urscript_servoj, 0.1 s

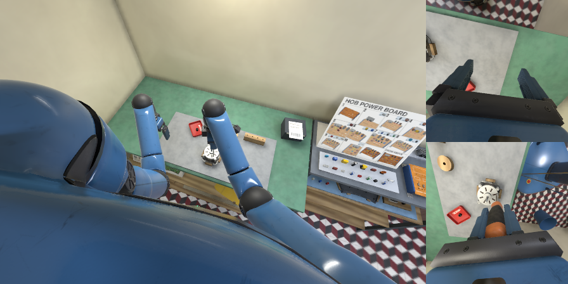R joints -49 33 78 0 -111 -67, 435 188 235, 0 0 -100, -90 -43 0, 31. L joints 40 11 99 0 -110 -34, 401 480 165, 0 0 -100, -10 99 0, 94. Torso joints 803. Base. Head 25 60. Camera 91 28 912, 45 21 -87, 43 -90 0
servoj([-0.8500, 0.5734, 1.3529, 0.0005, -1.9295, -1.1692]) # right
rq_move(172) # right
servoj([0.6904, 0.1874, 1.7235, 0.0020, -1.9131, -0.5859]) # left
rq_move(0) # left
set_torso([0.803])
set_base([0.000, 0.000, 0.0000])
set_head([0.4405, 1.0529])

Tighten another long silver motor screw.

servoj([-0.8405, 0.5592, 1.3793, -0.0010, -1.9420, -1.6503]) # right
rq_move(189) # right
set_base([0.000, 0.000, -0.0004])
set_head([0.4384, 1.0529])
